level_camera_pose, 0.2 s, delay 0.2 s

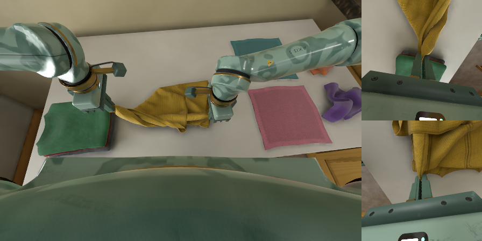R 111 442 192, 0 100 -1, -12 1 99, 3. L -222 380 195, -1 100 0, 11 0 -99, 5. Base. Head 0 69. Camera 1291, 0 93 36, 100 0 0
R528610298500600499488501599003 L444595299499600500511500401005 B500500500 E500500

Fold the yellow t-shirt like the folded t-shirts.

R528601296500600499488501599000 L444595299499600500512500401000
